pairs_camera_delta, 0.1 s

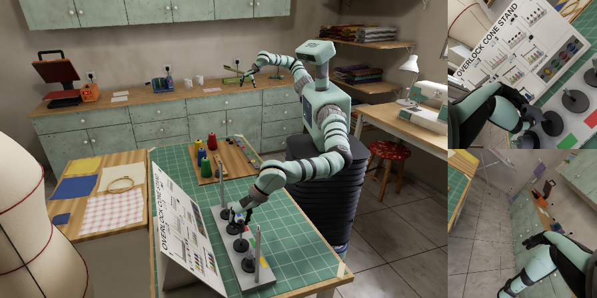R 160 -422 1720, 4 87 49, -89 -18 41, 81, tips 13 -10 103, 18 89 104, 3 90 105. L 56 242 837, 4 88 48, 95 -18 24, 19, tips 14 -22 105, 20 -55 105, 5 -53 105. Base. Camera 1607, -4 -88 -48

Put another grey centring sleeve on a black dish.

R: position x=+0 y=+0 z=+0 rotation rx=-0.1 ry=+0.0 rz=+0.0 | L: position x=+0 y=+11 z=+5 grip=-15 thumb thumb_x=+1 thumb_y=-8 thumb_z=-1 index index_x=-1 index_y=+6 index_z=-2 middle middle_x=+0 middle_y=+2 middle_z=-1 | base forward=+0 left=+0 turn_left=+0.0
